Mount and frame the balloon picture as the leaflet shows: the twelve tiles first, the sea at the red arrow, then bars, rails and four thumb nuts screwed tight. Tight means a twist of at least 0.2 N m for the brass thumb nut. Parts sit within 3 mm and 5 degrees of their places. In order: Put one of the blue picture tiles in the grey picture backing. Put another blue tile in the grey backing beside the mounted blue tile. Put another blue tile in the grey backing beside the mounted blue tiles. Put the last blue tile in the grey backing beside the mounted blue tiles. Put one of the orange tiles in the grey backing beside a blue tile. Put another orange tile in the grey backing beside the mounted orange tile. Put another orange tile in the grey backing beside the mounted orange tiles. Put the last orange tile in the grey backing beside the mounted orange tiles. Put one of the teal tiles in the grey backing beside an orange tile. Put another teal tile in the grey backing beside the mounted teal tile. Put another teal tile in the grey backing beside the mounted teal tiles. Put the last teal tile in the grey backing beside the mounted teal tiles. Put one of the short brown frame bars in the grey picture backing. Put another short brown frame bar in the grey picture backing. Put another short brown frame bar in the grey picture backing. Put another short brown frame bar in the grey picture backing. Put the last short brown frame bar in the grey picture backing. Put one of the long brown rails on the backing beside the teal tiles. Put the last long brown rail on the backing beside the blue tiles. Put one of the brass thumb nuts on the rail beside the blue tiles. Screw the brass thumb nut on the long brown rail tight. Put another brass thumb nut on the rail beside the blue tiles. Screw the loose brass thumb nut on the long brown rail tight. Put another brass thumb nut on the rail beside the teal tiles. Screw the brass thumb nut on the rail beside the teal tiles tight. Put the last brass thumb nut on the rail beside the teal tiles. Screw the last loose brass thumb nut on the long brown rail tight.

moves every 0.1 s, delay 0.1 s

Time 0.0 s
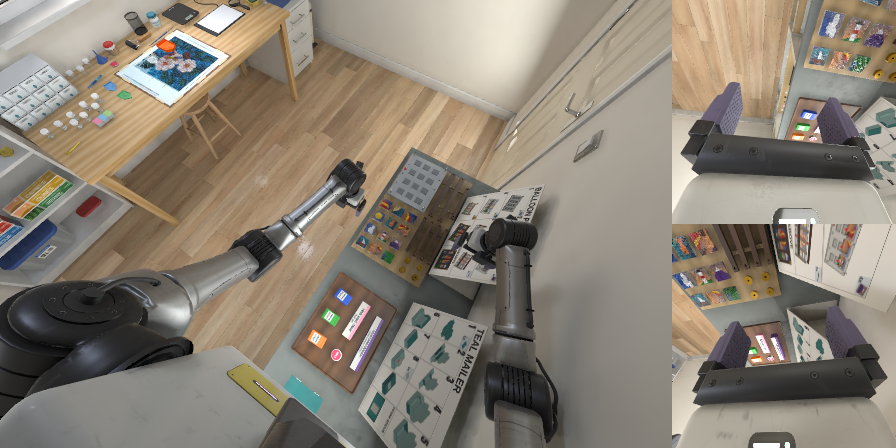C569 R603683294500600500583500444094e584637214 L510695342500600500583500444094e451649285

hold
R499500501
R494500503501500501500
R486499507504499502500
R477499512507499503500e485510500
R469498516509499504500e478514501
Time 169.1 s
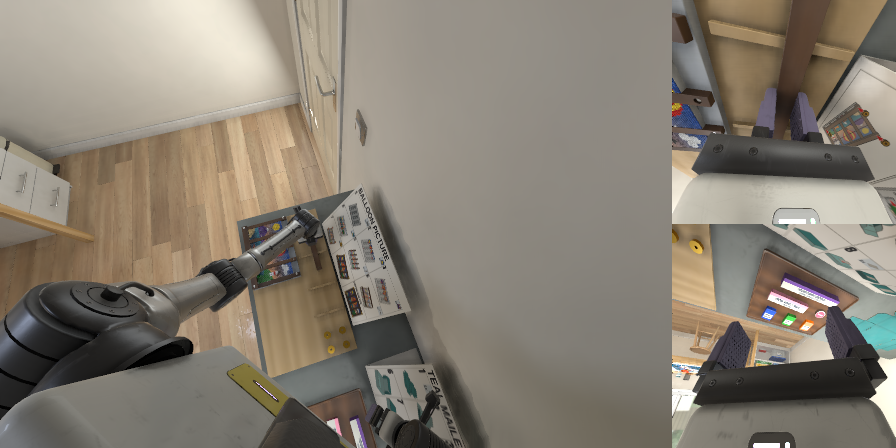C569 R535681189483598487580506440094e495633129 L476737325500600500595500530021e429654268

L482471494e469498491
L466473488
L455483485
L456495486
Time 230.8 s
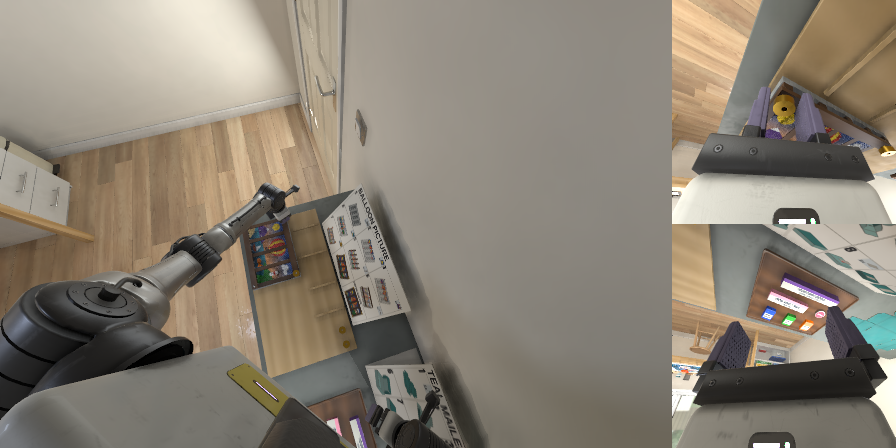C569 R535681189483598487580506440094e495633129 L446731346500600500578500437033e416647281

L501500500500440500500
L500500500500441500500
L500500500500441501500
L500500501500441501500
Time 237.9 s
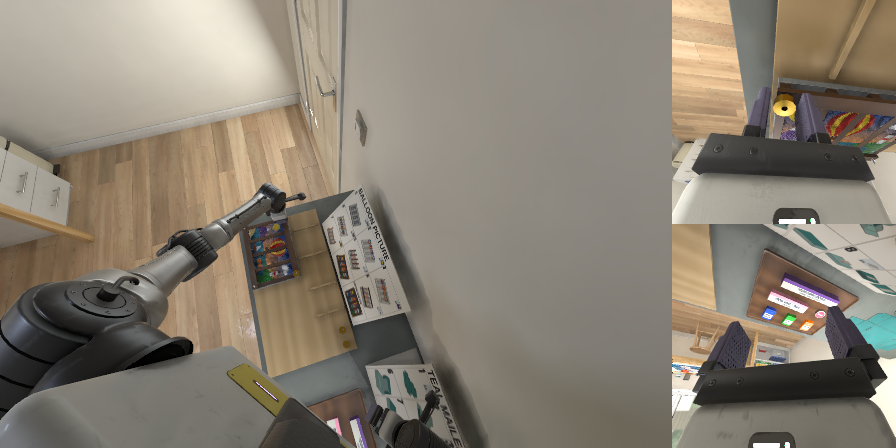C569 R535681188483598487580506440094e495633129 L446731347500600500545500411033e414645283

L500500500500441500500
L500500500500440500500
L501500500500441501500
L500500500500441501500
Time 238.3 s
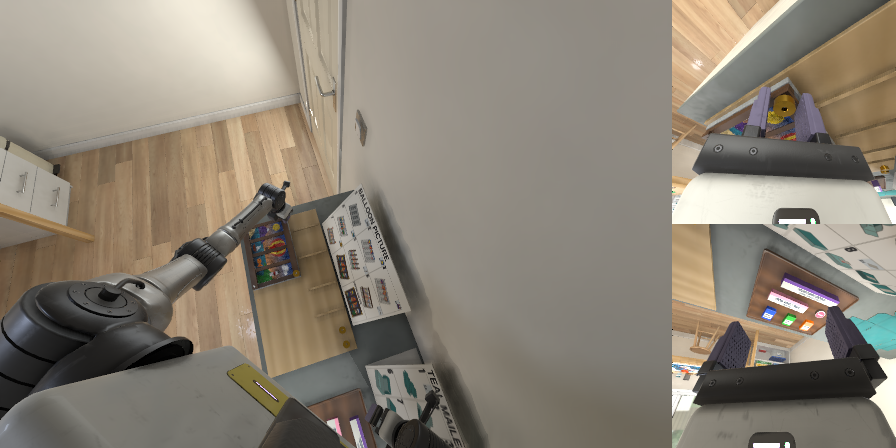C569 R535681188483598487580506440094e495633129 L446731347500600500597500474033e419649279

L500500500500440500500
L500500500501440500500
L500500500500441501500
L501500500500441501500
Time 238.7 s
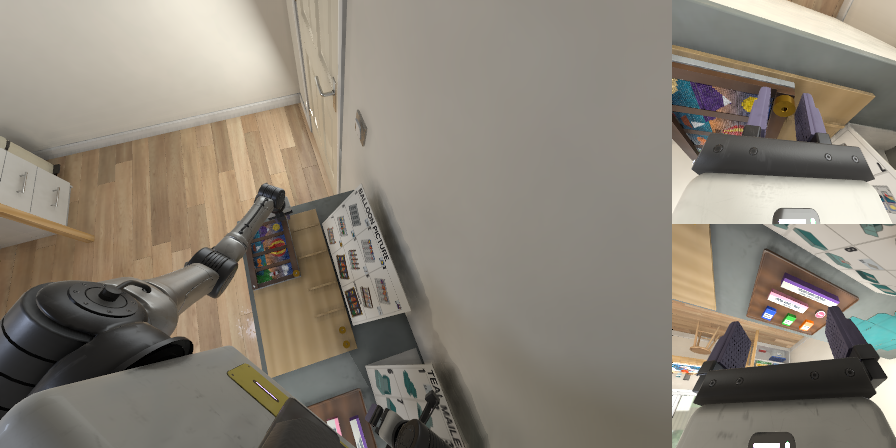C569 R535681188483598487580506440094e495633129 L446731346500600500583500556033e427652274

L501500500500441500500
L500500499500441500500
L499500500500441500500
L500499501500441501500
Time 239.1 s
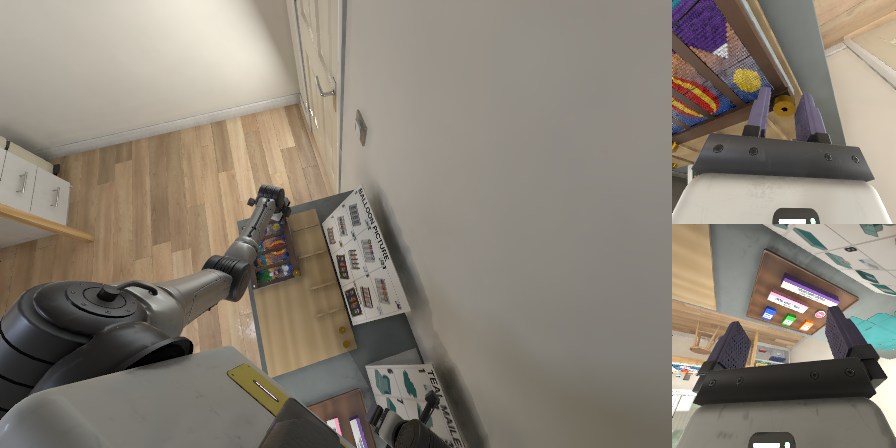C569 R535681188483598487580506440094e495633129 L446731346501600500514500599033e436654272

L501500500500440501500
L501500499500445501500
L500500500500465500500
L500500501500486500500
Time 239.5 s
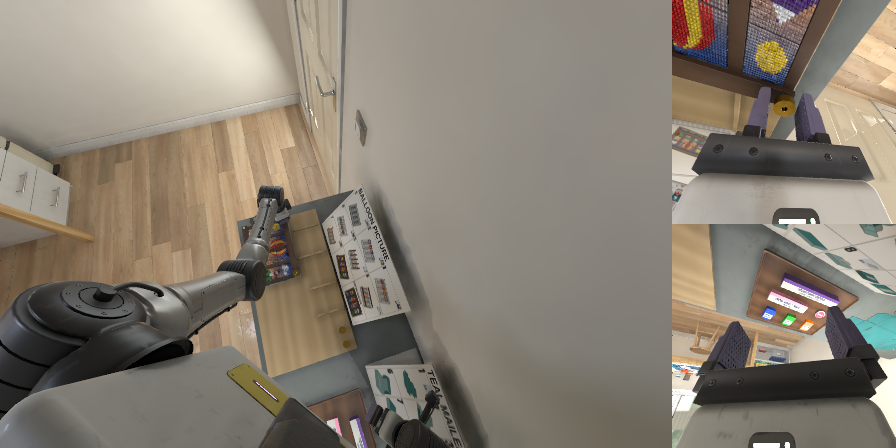C569 R535681188483598487580506440094e495633129 L447731346501600499445501583033e445653271

hold
hold
L500500500500500500467
hold
hold
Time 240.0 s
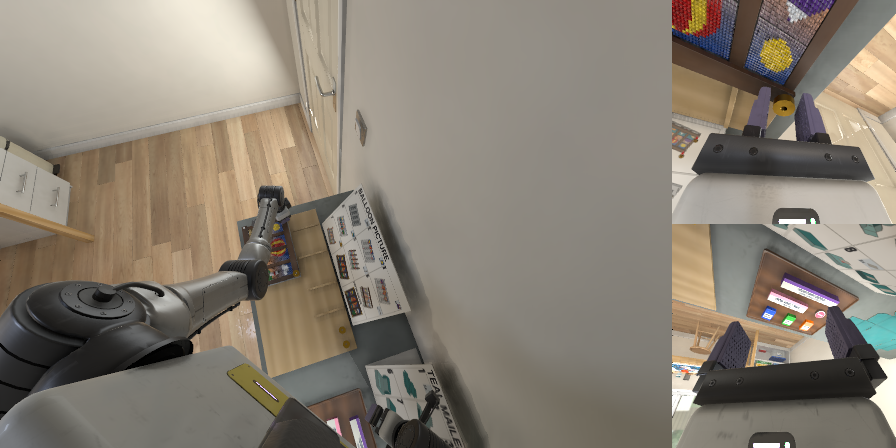C569 R535681188483598487580506440094e495633129 L446731347500600499443501582033e445653271

hold
hold
hold
L500500500501504500500
